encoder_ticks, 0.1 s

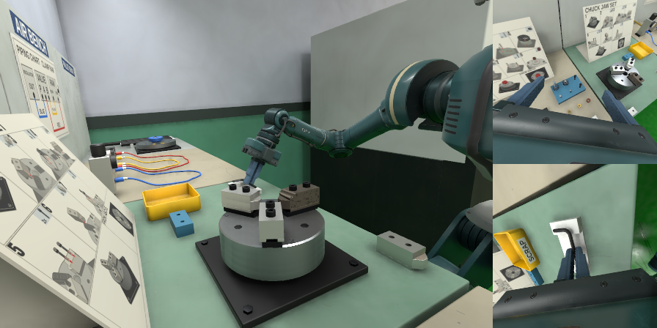R joints 13 58 1 113 -118 84 96, 473 -387 26, 49 12 -86, -84 -21 -51, 5. L joints 55 78 -1 127 -87 90 17, 393 317 318, 76 -25 -60, -40 -91 -13, 110. Torso joints 318. Base. Camera 624 343 263, -19 -95 -24, -98 21 -6
2191,2711,2059,3333,701,3006,3143,5,2668,2940,2034,3496,1061,3068,2243,110,318,0,0,2048

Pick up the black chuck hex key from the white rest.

2226,2726,2050,3345,727,3023,3109,0,2667,2941,2035,3496,1061,3068,2242,110,318,0,0,2048
